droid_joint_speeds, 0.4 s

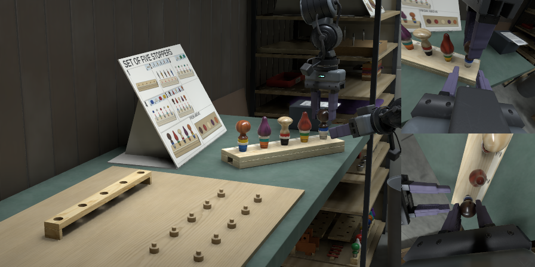R joints 84 37 -121 116 -60 -18 -82, 347 -179 99, -1 0 -100, 93 -38 0, 36. L joints 20 16 -105 92 51 -24 26, 302 -140 64, 70 -62 -36, -66 -75 1, 43. Torso joints 688. Base. Camera 370 1478 439, 18 -96 -23, -98 -18 -1

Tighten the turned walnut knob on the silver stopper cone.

[-0.22, 0.08, 0.28, -0.02, -0.19, -0.10, 2.00, 1.00, 0.00, 0.00, 0.00, 0.00, 0.00, 0.00, 0.00, 0.55, 0.000, 0.000, 0.000, 0.000]
